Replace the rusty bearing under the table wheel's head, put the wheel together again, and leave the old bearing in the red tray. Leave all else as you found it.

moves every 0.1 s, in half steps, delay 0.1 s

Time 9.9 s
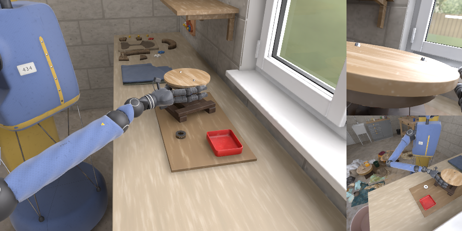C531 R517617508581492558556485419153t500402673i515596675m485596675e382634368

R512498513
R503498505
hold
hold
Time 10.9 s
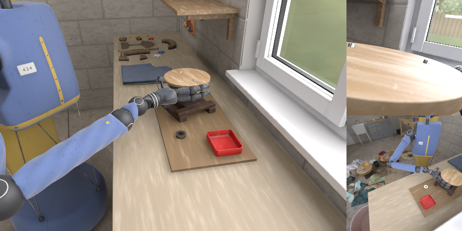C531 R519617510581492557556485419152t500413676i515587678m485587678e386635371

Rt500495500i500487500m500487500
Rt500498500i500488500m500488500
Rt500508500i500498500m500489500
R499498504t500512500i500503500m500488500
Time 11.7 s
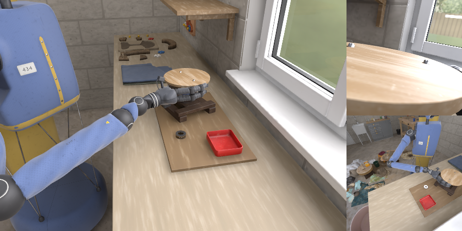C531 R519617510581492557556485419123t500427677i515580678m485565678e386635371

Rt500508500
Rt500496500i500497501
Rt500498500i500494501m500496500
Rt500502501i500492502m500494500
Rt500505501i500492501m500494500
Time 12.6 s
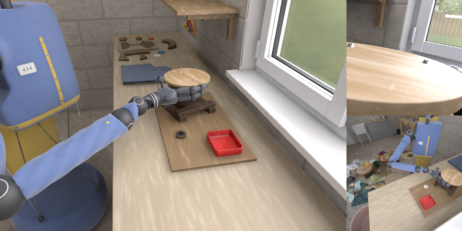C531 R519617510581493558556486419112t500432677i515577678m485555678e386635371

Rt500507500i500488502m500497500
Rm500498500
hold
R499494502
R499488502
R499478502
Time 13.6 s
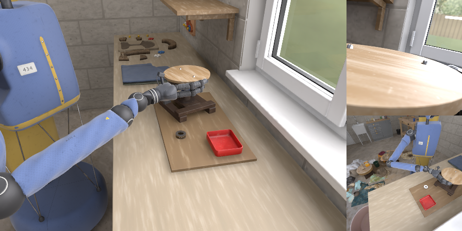C531 R519613510582492557556484419111t500431676i515576678m485552678e387632370

R483462485503502503500e486482480
R471476466e467486471
R458484450503504503500e446490458
R446488437503504503500e429490451
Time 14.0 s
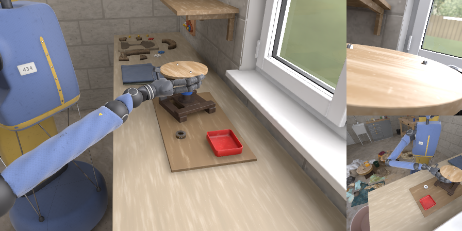C531 R515606504582492556555484418111t500431676i515576678m485552678e384628366

R439492430503506503500e419488447
R439494427503506503500e412492449
R439498427503506503500e408494454
R439500427502508501500e404492455
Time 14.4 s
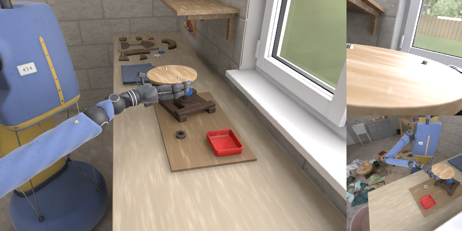C531 R502606488585492552551485415111t500431676i515576678m485552678e367627356

R437504426502508501500e400490460
R439508427502508504500e397490463
R439510427503508503500e396488467
R440512429503510503500e396484470
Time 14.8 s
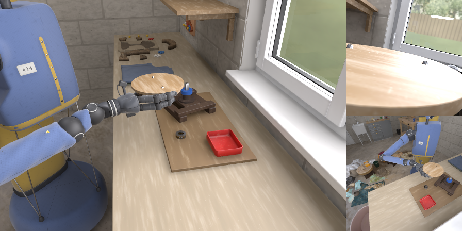C531 R488608471588493547545485412111t500431676i515576678m485552678e345625347

R440518429503510503500e394486476
R440520429502508501500e391486482
R440528429502508501500e390486486
R443532431503508503500e396484491
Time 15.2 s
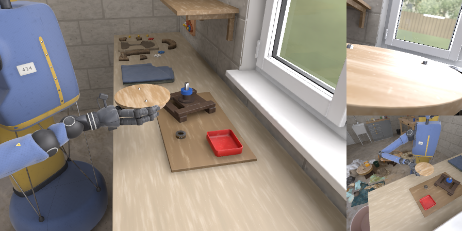C531 R477613457591493542540485410111t500431676i515576678m485552678e322623342

R446540437503508503500e403486495
R451550444503508503500e412490500
R456562450502506501500e424498505
R466566463502506501500e444504507
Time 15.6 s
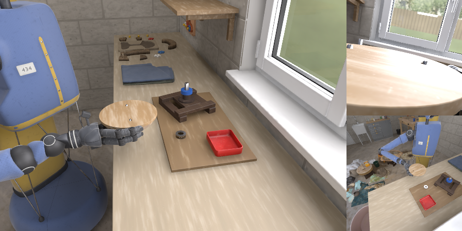C531 R464625441593493535534485407111t500431676i515576678m485552678e301620341

R479564479e467516511
R491550492e486516509
R497538500503502503500e496516507
R499520504e502510504
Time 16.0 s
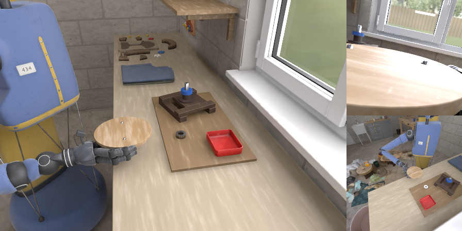C531 R460639436594493533532484407111t500431676i515576678m485552678e293623343

Re502502501
R500492503
hold
hold
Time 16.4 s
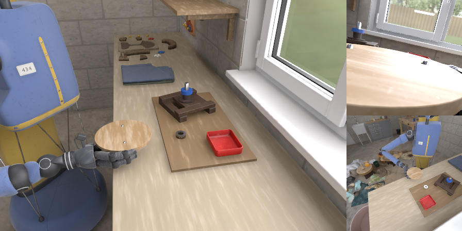C531 R460641436594493533531485406111t500431676i515576678m485552678e293625343

R500494503
R500498503506500502500
R500500503
R499500504503500503500
R499500504
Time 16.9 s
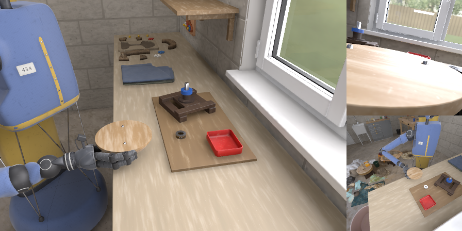C531 R460642436594493533531486406111t500431676i515576678m485552678e293626344

R497500503
R500492503
hold
hold
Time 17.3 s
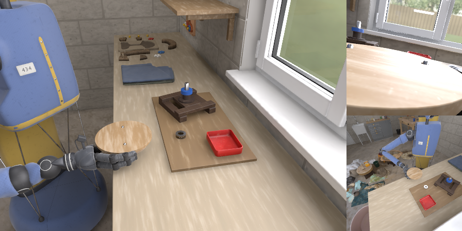C531 R460643436594493533531486406111t500431676i515576678m485552678e293626344

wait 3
Rt500507501i500491501
R497500503500500500500t500503501i500496501
Rt500499500i500501500m500501500
R500502503t500498500i500502500m500502500
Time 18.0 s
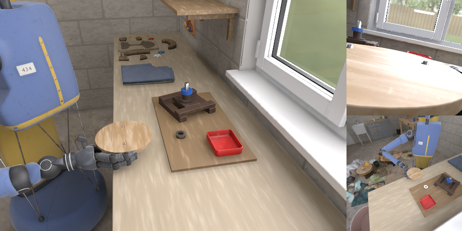C531 R460643436594493533531485406111t500431677i515577677m485552678e293626344

R499502502t500496500i500502500m500503500
R496500502t500495500i500503500m500505500
R487500499t500489500i500509501m500519500
R478500494t500483499i500514498m500531500
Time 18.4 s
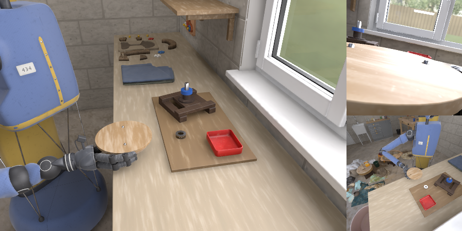C531 R460643436594493533532486406118t500428677i515580677m485555678e293626344

R462498488t500479498i500521492m500530500
R448498484t500483497i500517491m500523497
R436498481i500510494m500515496
R431498479i500502499
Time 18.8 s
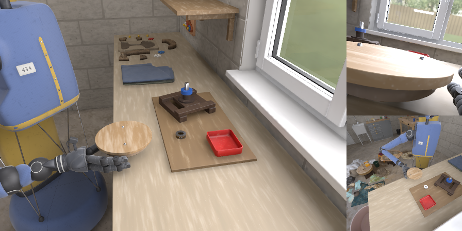C531 R453643434594493532531486406153t500408676i515597674m485586678e284622344

R430498476t500499499i500496503m500505498
R433498479i500494504
R444496482i500494504
R457498489
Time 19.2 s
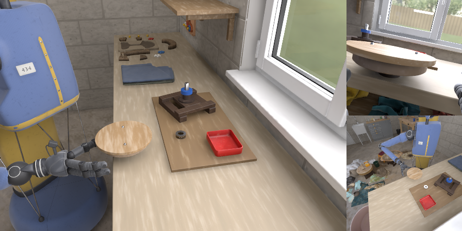C531 R437643428594493532531486406153t500402673i515600672m485596675e269612344

R477498496
hold
hold
hold
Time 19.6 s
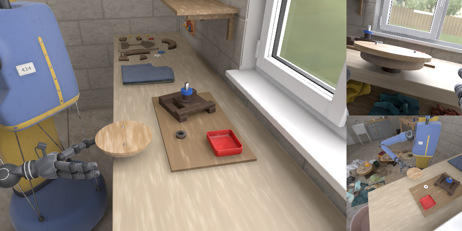C531 R431643426594493533531486406153t500402673i515597675m485597675e264608345

hold
hold
R491476498494494500500t500508503i500492503m500491503
R483450495489484504500t500511503i500489503m500487503
R482422503481474507500t500510503i500490503
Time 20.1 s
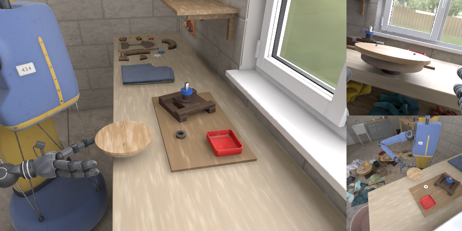C531 R430640425593494536534484408153t500405674i515593676m485593676e262606345

R490406515476468509500i500490501m500490501
R506408529474464509500t500501501i500486501m500487501
R524418540472462510500t500502500i500487500m500488500
R539430547471462509500t500510500i500488500m500488500
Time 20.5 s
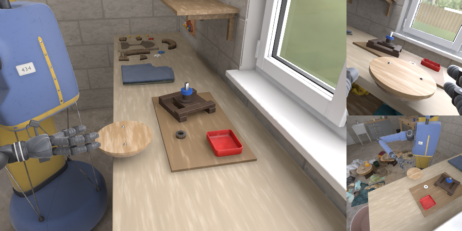C531 R428625429584505554553473420145t500413677i515580678m485579678e257591345

R548440555469462508500t500511500i500488500m500489500
R554448560468462506500t500511500i500488500m500488500e629512465
R555456559468464506500t500509500i500489500m500490500e645504468
R555464559469466505500t500509500i500495500m500495500e653492474
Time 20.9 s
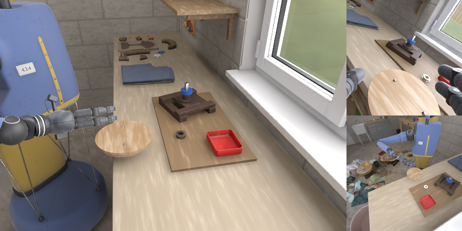C531 R439612442563526573576460449115t500425677i515563678m485563678e278593338

R553470557468466504500t500509500i500497500m500497500
R555474559468468504500t500509500
R556476560468470504500t500499500i500498500
R556480560465472504500t500501500i500495500m500496500
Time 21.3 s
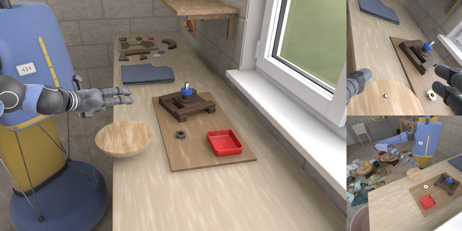C531 R449608453545543578585454476102t500435677i515559678m485559678e314590334

R556482560463474502500t500504500i500499500m500499500e663430523
R557482563465476501500t500503500e654418534
R557484563466478502500t500506500i500499500m500498500e648414547
R558486561466480502500t500503500i500501500m500501500
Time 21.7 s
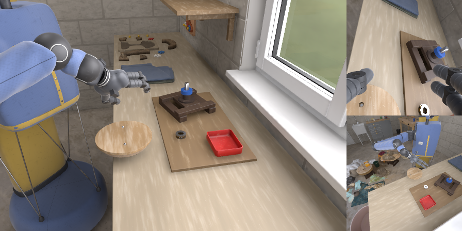C531 R461605465529563572588453506097t500437677i515557678m485557678e350576339

R559490563463482502500
R558490564463484502500
R558494564466488502500
R559494563466490502500e611408598
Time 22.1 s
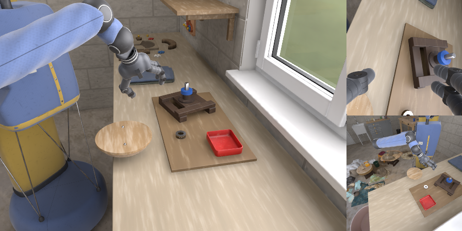C531 R475604479517582555586461533095t500440677i515557678m485557678e382557354

R559496563466490502500e602398608
R558498564468492504500e585386615
R558500564469494505500e571372629
R559500563470496503500e560370641
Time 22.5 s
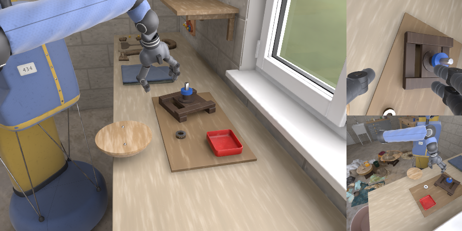C531 R487604490511592537584471546095t500440677i515557678m485558678e404534378

R558502561472496505500e558398644
R559504560475496504500e562438642
R559508560475498504500e563464643
R559512560478498504500e559478645
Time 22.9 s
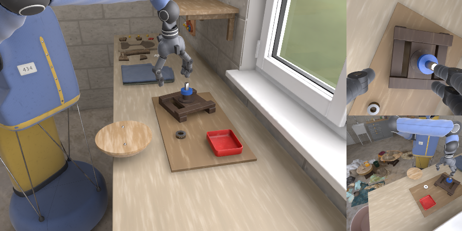C531 R501605504505599516583488554095t500440677i515557678m485558678e418512409

R556516560478498504500e552486644
R544520550483498504500e537486628
R531522535487498502500e518482598
R515514516e508490555
